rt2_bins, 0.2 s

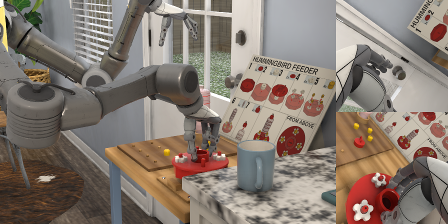R 617 -354 88, -1 0 -100, 79 61 -1, 38, tips 14 24 134, 26 79 136, 7 78 135, -11 47 60. L 698 212 312, 18 27 -95, -98 3 -18, 104, tips 9 10 133, 25 -112 135, 6 -113 135, -11 -113 131. Base. Camera 280 -1519 508, 21 95 -25, 98 -22 -1

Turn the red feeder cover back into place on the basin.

0 128 128 129 130 127 158 197 128 128 128 128 128 128 128 128 128 128 128 128 128 128 128 128 128 128 0 128 128 128 128 128 128 128 128 128 128 128 128 128 128 128
